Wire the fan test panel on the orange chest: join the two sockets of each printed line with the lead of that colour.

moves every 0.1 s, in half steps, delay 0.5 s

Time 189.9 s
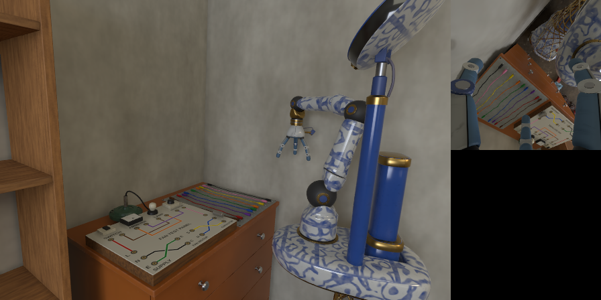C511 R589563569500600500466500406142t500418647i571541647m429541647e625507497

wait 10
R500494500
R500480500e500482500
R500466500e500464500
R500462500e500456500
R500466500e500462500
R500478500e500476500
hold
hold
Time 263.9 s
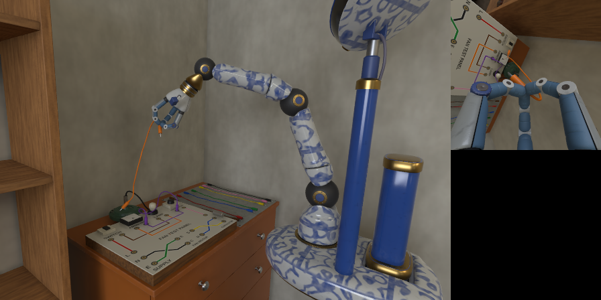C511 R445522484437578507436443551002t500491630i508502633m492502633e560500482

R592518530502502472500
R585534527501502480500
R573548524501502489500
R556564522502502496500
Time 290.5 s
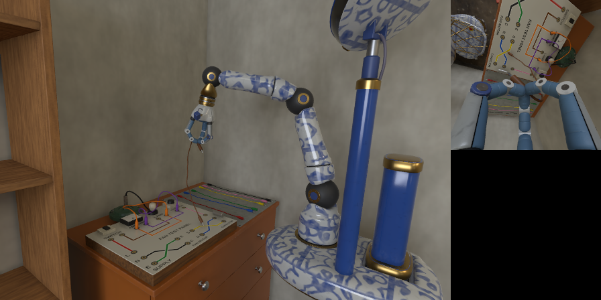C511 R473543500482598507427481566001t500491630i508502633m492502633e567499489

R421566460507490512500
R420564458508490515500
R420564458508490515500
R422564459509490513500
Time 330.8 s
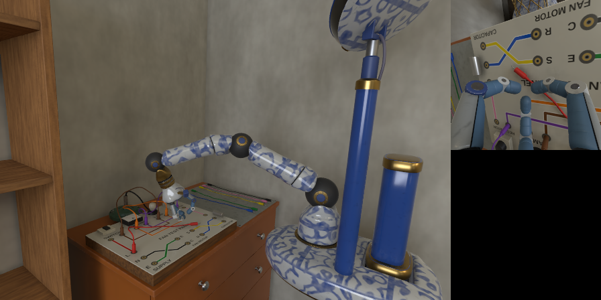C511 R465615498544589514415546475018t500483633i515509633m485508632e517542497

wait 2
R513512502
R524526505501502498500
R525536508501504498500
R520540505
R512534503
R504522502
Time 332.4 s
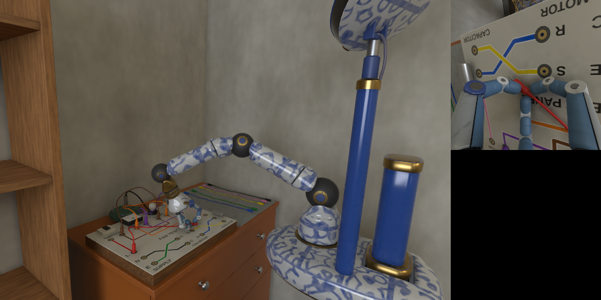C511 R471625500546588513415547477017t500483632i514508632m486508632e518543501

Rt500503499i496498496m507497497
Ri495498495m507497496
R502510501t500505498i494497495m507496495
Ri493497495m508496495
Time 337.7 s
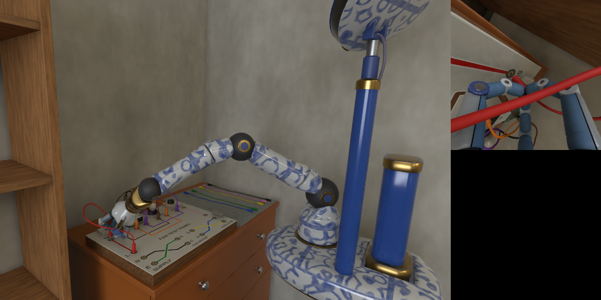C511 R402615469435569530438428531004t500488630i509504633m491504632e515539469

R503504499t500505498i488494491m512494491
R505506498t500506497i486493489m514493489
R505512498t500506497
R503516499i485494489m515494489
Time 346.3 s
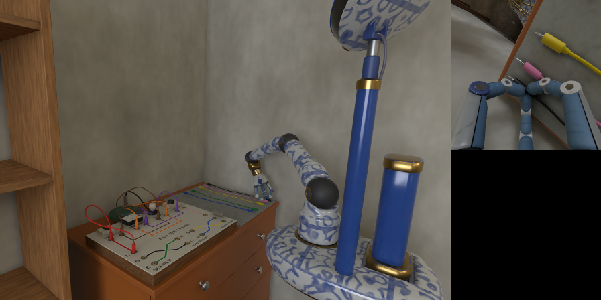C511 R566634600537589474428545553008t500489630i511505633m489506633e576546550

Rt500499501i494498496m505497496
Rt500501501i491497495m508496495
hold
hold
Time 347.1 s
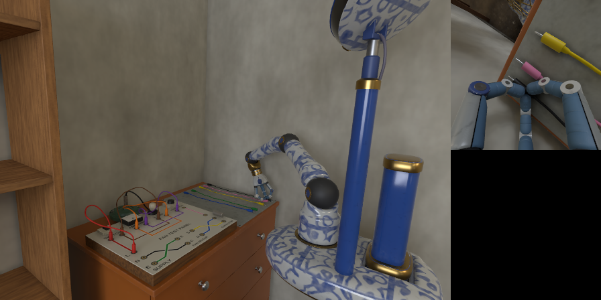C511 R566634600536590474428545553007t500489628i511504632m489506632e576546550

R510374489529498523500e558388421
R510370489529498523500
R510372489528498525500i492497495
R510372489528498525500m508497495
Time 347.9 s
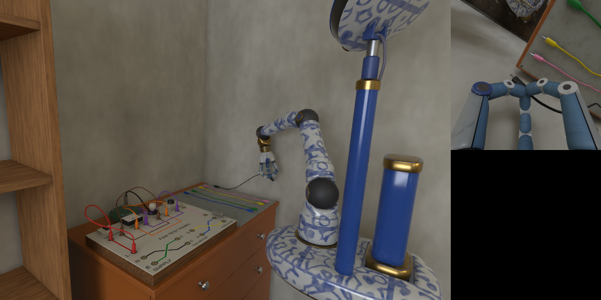C511 R567597598518598500420515559002t500492630i509503632m491504632e588517531

R455412529528498525500
R436438547527498522500
R424462557523498517500
R417476558519498516500
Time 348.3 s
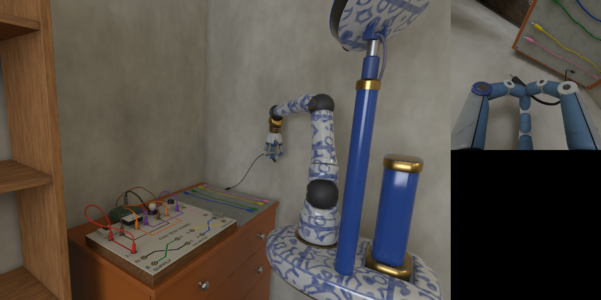C511 R568569597499597523419486557002t500492630i509503633m491504632e594502508

R416486560517498515500e495518548
R417486558517498515500e492520549
R422476547518498513500
R428462530515500511500
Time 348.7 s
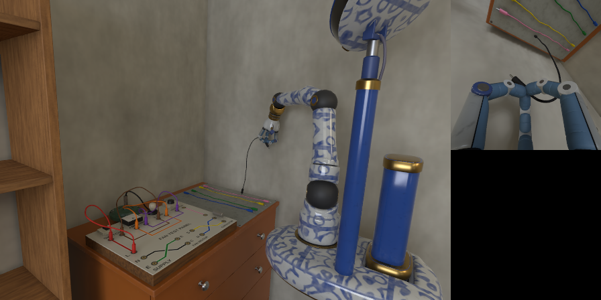C511 R557551605483589543422461550002t500492630i509503633m491504632e593499500

R451440496508500506500
R475420468
R485410453
R483414448
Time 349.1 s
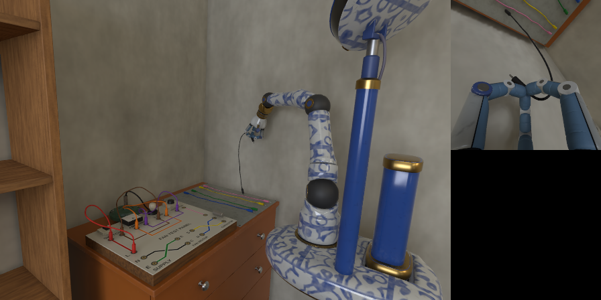C511 R539547618473580553426447543002t500492630i509503633m491504632e591503510

R477430432494500499500
R470452408488498497500
R464474390485498495500
R459490381481500493500
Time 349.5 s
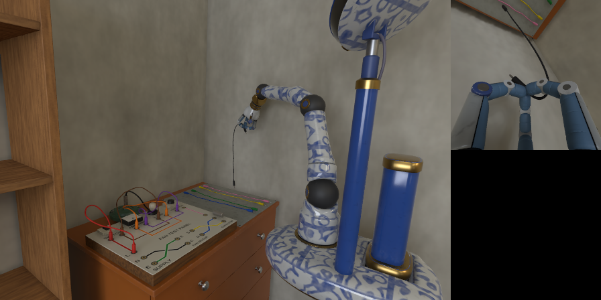C511 R529532615471576557428443540002t500492630i509503633m491504632e586503511

R459496381479500492500
R460500379477498491500
R460500379477498493500
R460498379478498494500
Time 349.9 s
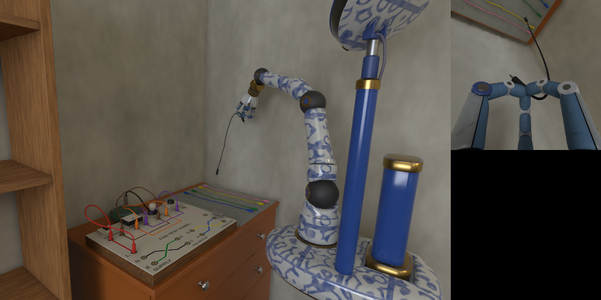C511 R524518598471580553427446542002t500492630i509503633m491504632e584500504

R460498379479498492500
R458498378477498491500
R459498381477498493500e488504503
R459500381478498494500
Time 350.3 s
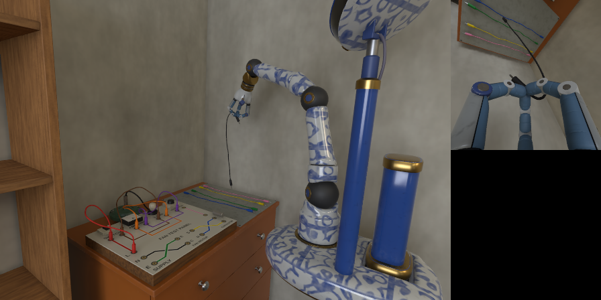C511 R515518571475588541425456549002t500492630i509502633m491504632e581497493

R461504382479498492500
R460514384481498493500
R465532397486500496500
R470550408492500498500
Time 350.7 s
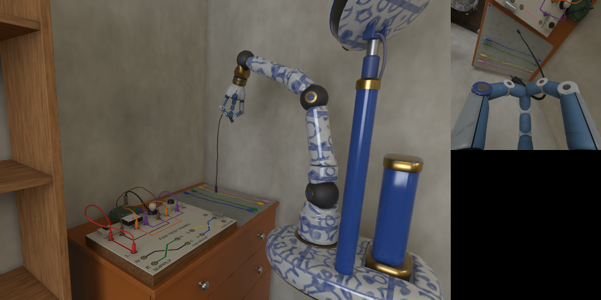C511 R506517544479594527422467554002t500492630i509502633m491504632e579496487

R469564417497498501500
R465572426500498504500
R455584436504496511500
R445594443506494516500
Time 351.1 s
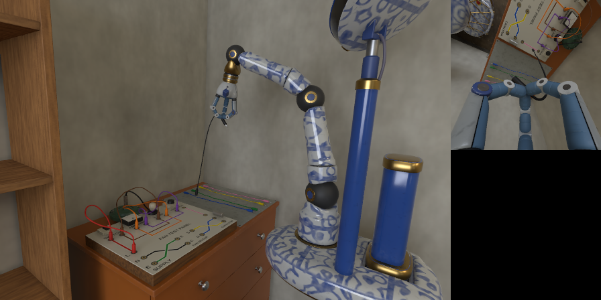C511 R497519518483598514421478557002t500492630i509503633m491504632e576496487

R442596441508494520500
R441592434508492521500
R443584424508492520500
R443578415508494520500
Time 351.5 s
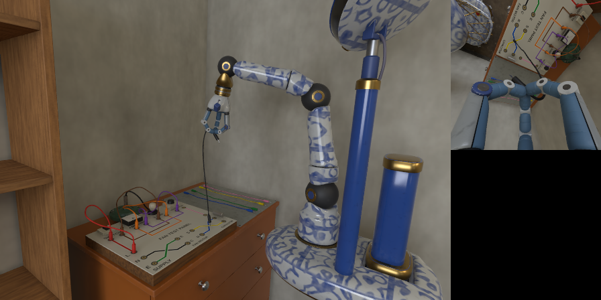C511 R490534501482597513421477556002t500492630i509502633m491504632e578495479

R444576409510494520500e454510531
R445574407510492520500
R445572407508492520500
R445574405509492518500
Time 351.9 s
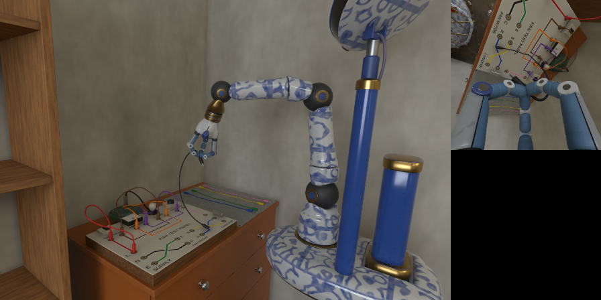C511 R477554487469593519422463551002t500492630i509503633m491504632e578495476

R445574405511494519500
R445574410511494519500
R446580419509494518500e407552467
R447588430509494518500e411558464
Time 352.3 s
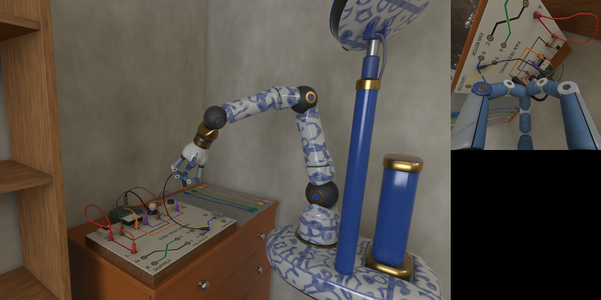C511 R464570468455586524426449544002t500492630i509503633m491504632e567497482

R448594460508494515500
R456596486506494512500
R465582503503496508500
R476562509502498505500
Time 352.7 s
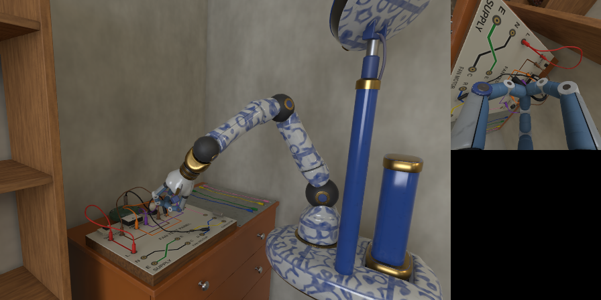C511 R451586449444578529431437536002t500492630i509503633m491503632e547505478

R488534507
hold
hold
R500500500
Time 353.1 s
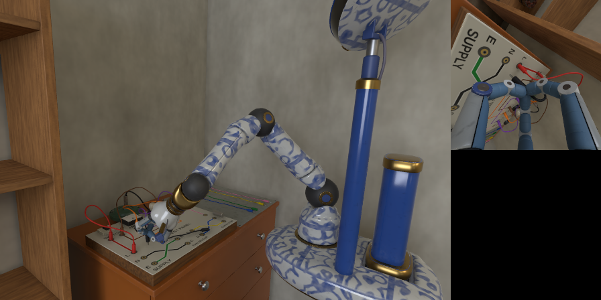C511 R441606442437571531436429531002t500492630i509503633m491503632e530518471

hold
R502504496496500505500
R504508495490500506500
R504508497
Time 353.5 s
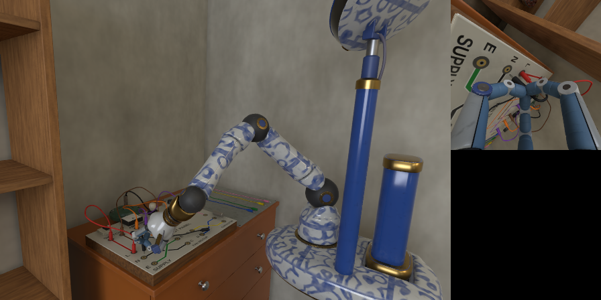C511 R438612443435569532437428530002t500492630i509503633m491503632e526522470

R500508500497500501500
R496510505
R495512511
R496510509
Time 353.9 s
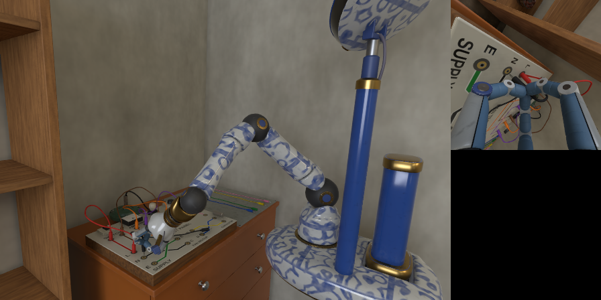C511 R438613442434569530439427531002t500492630i509503633m491503632e526522470

R499508502
hold
hold
hold
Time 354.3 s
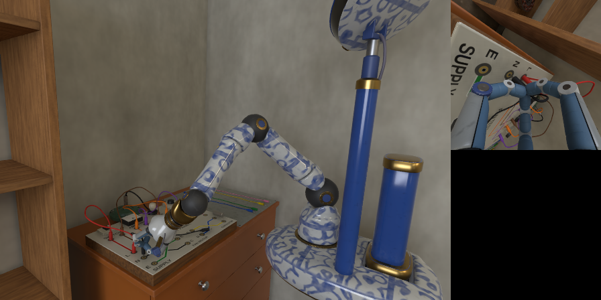C511 R438615443433569528440427533002t500492630i509503633m491503632e525523471

hold
hold
hold
hold
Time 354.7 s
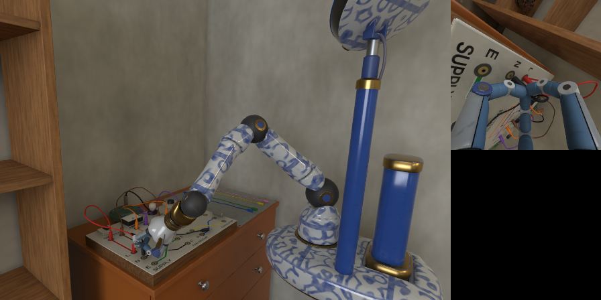C511 R438616443433569528440427533001t500492629i508503633m491504632e525523471

hold
hold
hold
hold
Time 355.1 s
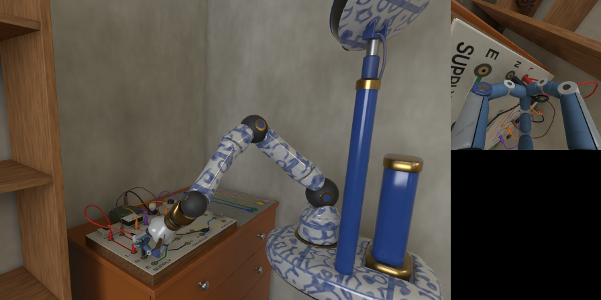C511 R438616443433569528440427533001t500492629i508503633m491504632e525523471

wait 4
R503504499t500503499i490496493m509496493
R505506498501500498500t500506497i486494489m513494490
R505512498502500496500
R501518498m514493489
R500522500i485493488
R500524500t500505497
R500520500
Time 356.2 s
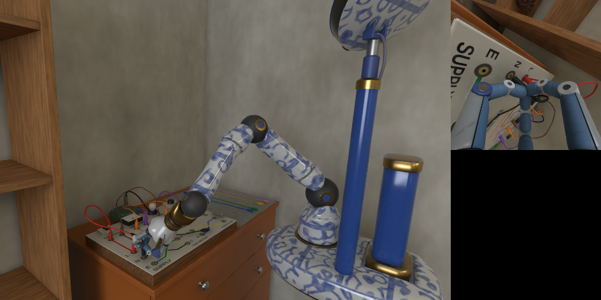C511 R438616443433569528440427533001t500493629i508503633m491504632e525523471

hold
hold
hold
hold
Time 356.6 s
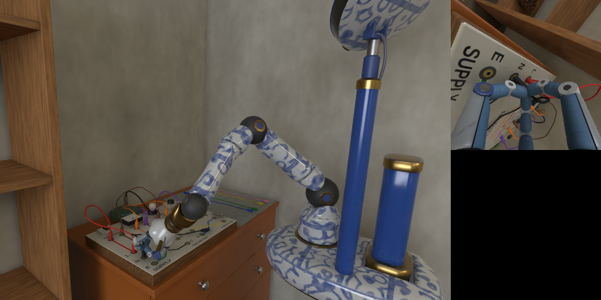C511 R438618443434569529439428533001t500494629i508504633m492505632e524524470

R499506502t500503498i487492490m512492491
R499498502t500497501i494497495m505496495
R503494499t500491503i503502499m497501499
R511488496t500490503i506504500m494504500
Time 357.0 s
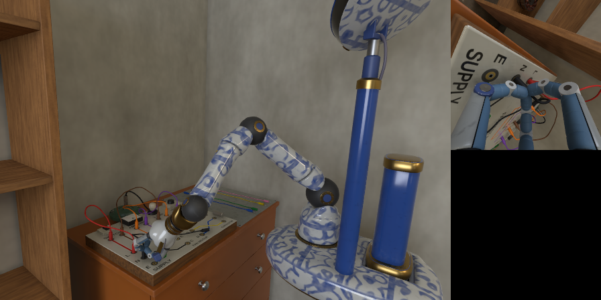C511 R439619443433569529439427532001t500495629i509505633m491506632e523525470

R521474492t500492503i507505501m493505501
R528458491501498498500t500496501i504503501m496503501e525472508
R534434503504496491500
R538416518506494483500
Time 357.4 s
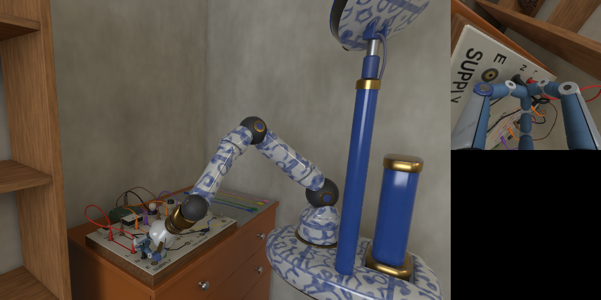C511 R439619443434569529439428533001t500494629i509504633m491505632e524524470

R536422531506492474500
R528444538507490468500
R522472537507486466500
R519494534506486465500
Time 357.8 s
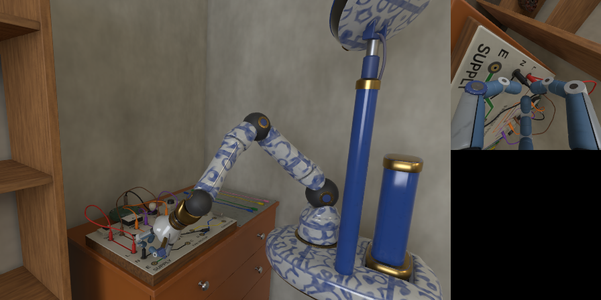C511 R443613441434570529438428532017t500483633i515508633m485508632e528520471

R519506534506486465500
R518508533506486465500
R519508534504486464500e480522533
R520510532503484466500e479524534
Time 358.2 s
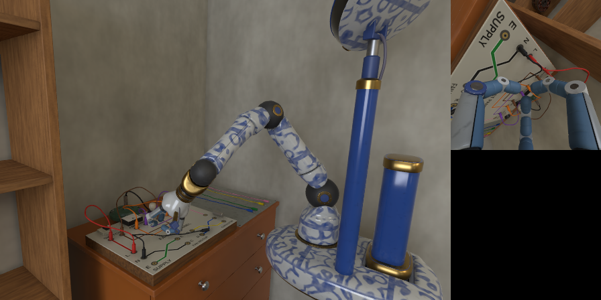C511 R451598447446579528425439525018t500483632i515509633m485509632e539511477

R519510534501484465500e480524528
R518510531501484465500e478524523
R518510533500484467500
R519510534498484466500
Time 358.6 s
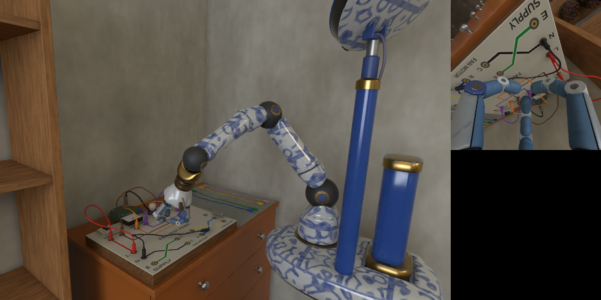C511 R456598455465590527409460513018t500483632i515509633m485509632e538512483

R520510532498484466500
R518510531498484468500
R519510534496484467500
R521510534494484466500
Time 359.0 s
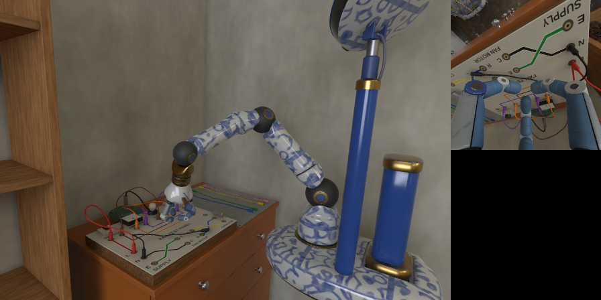C511 R461601462486596525401486501018t500483632i515509633m485509632e533517490

R522518537494482466500
R525528541493484468500
R530540550492486470500e483540532
R533546551493488472500e488540534
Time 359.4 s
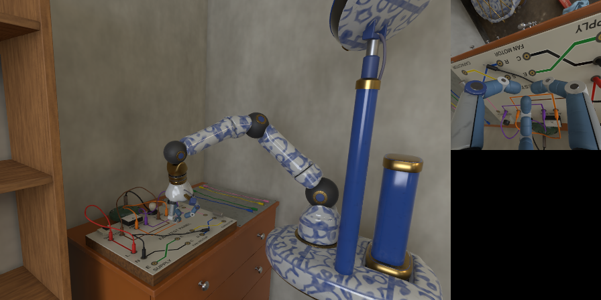C511 R466603469508597522401511488018t500483632i515509633m485509632e529523494

R527540542496490480500e492530525
R518526526497494488500
R509512513
R503504504
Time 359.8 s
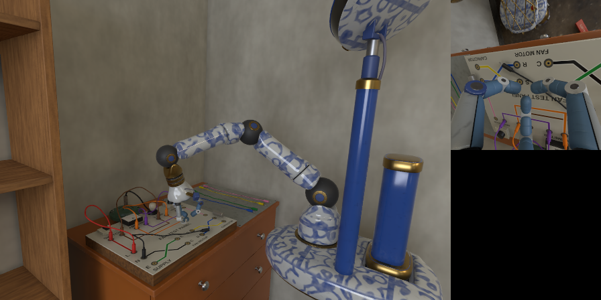C511 R472607477530594519409534474018t500483632i515509633m485509632e524530498

hold
hold
R512512503500502500500
R522526506501506498500
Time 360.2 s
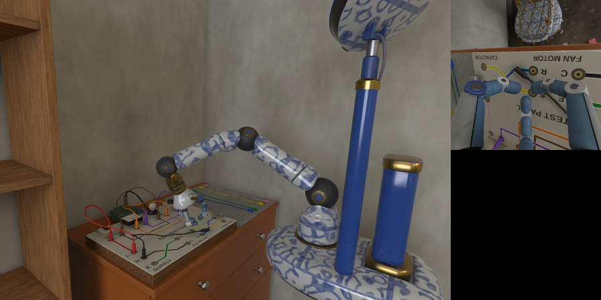C511 R478615486543589518418546466018t500483632i515509633m485509632e523537504

R523534507501506498500
R520538505500506500500
R514532504
R505524503
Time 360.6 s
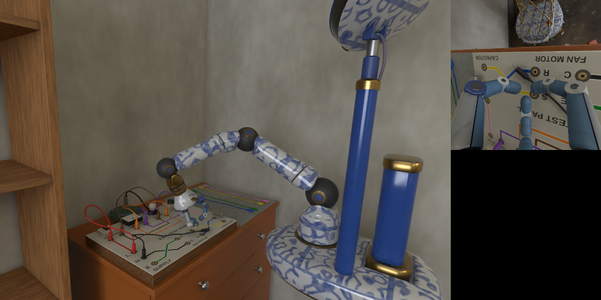C511 R478616486543588518418547466018t500483632i515509633m485509632e523537504

R500512500
Rt500504501i496498501m503498501
R500510500
Ri496499501m504499501
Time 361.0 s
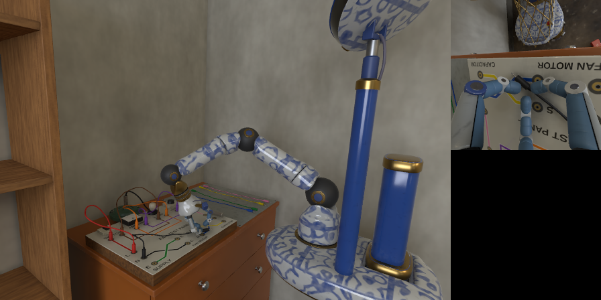C511 R483623487544588517417547470018t500483632i515509633m485509632e524538507

Ri495498500m504498500
Ri500501500m501500500
Rt500499501i499500500
Rt500501500i496498498m504499498
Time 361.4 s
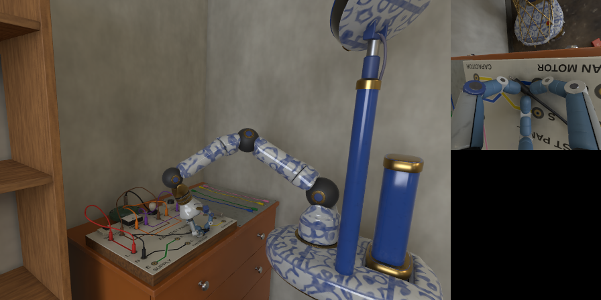C511 R483625487544588516417547470016t500482631i514507632m486507632e523538507

Rt500502499i494497496m505498496
Rm505498497
Rt500504500m506498497
Rt500503500i494498496
Rt500503500i494498496m506498496
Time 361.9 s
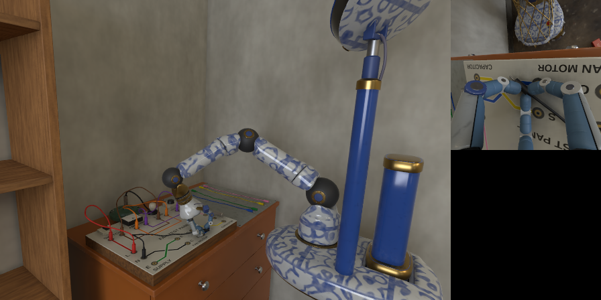C511 R483625487545588516417547470012t500483632i511506633m489506633e523538507

hold
hold
R500484500
R497460496501502503500t500501502i494498496m506498496
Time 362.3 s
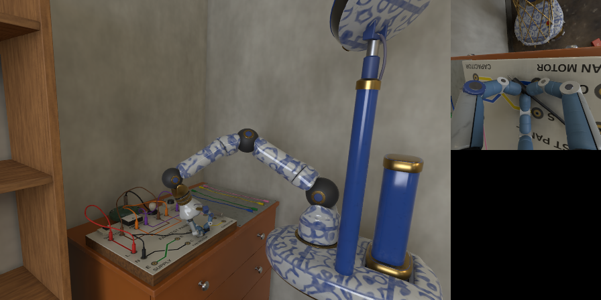C511 R483625487544588516417547470009t500484629i510504632m490504632e523538507

R491446491504510511500t500501501i493498496e517470497
R485448486505520518500t500502501
R479452483505524522500i493497496m507498496
R478452481505526522500t500502500
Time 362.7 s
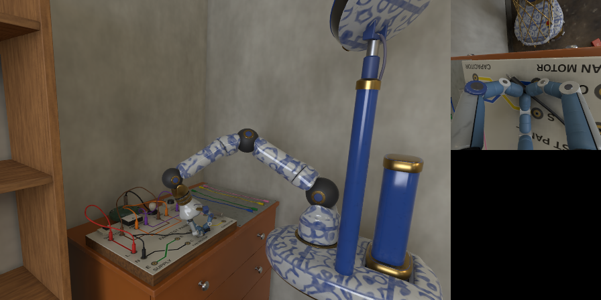C511 R483625487544588516417547470006t500486628i509504631m491503631e523538507

R478456481505526522500i492497496
R475464482502526523500t500502500m508497496
R473474483502526523500
R471482482500526522500t500502500i492497495
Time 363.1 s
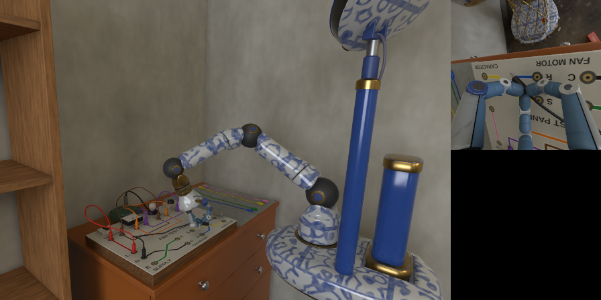C511 R481616486539591515412541478005t500487630i509504631m491503631e527532507

R467488480500526524500i491497495m509498495
R467492482500526524500t500501500
R468494483498528523500m509498495
R468494483496526522500t500502500e508490497
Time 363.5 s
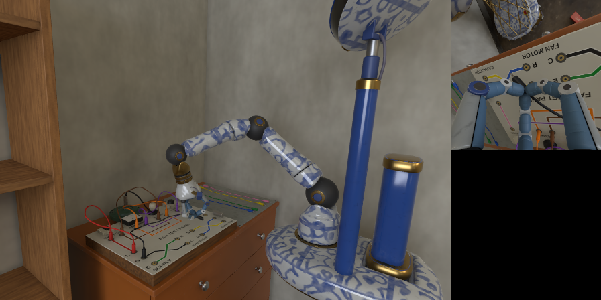C511 R476607481525596512403526498004t500488630i508503632m491503632e532524504

R474494481498524523500e512486497
R480496482501522527500i490497494m510498494
R491498482503516530500m510497494
R501500485504512533500t500502499
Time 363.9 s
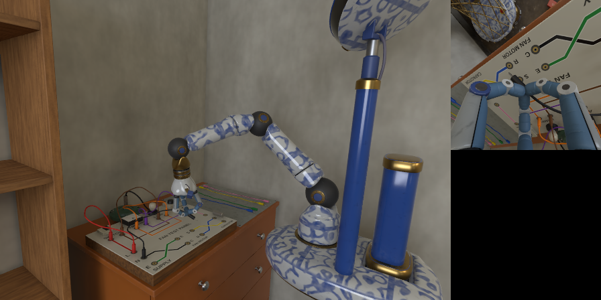C511 R468604477510599509402508517002t500490630i508502633m491502633e534521501

R511502485509508533500
R519504487511504532500
R524506487513500533500
R526506488516500532500
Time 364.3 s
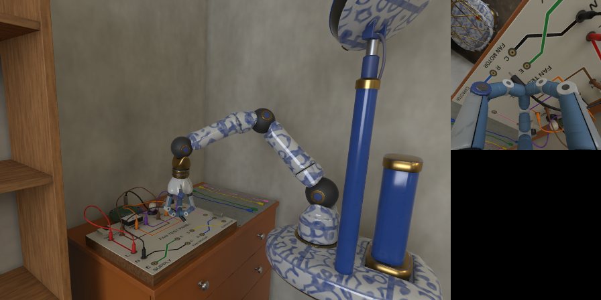C511 R462603473493599508407491536002t500491630i508502633m491502633e537517499

R525506490516500532500
R525510490514500531500
R524518491513500528500
R520526492513500528500
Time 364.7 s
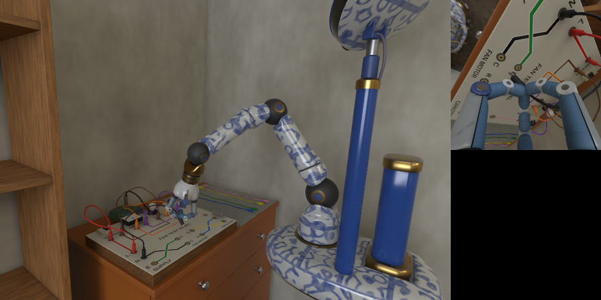C511 R462603470470594515415466540002t500491630i508502633m491502633e547508492

R512530493509500522500
R505530494505500513500
R501518498
hold
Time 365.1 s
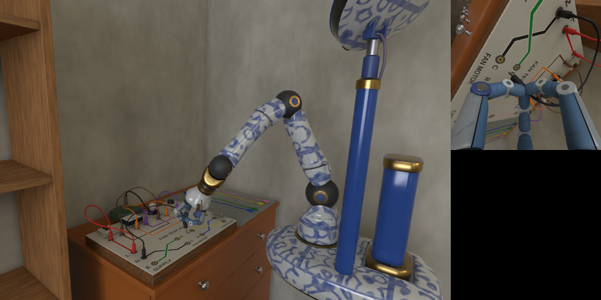C511 R467605468448581526426442534002t500491630i508502633m491502633e555501480

hold
R500500500
R502510496501500503500
R500518496501502503500
